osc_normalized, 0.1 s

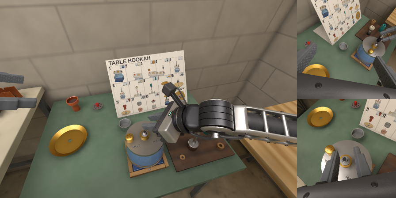R 383 -2 214, 42 64 -64, 86 -50 7, 28. L 361 290 365, 58 -58 -57, -71 -71 0, 110. Base. Head 0 43. Camera 123 0 558, 73 0 -68, 0 -100 0

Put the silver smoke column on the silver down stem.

[0.010, -0.105, 0.032, -0.129, 0.022, 0.117, 0.28, 0.000, 0.000, 0.000, 0.000, 0.000, 0.000, -1.00, 0.000, 0.000, 0.000, 0.000, 0.000]
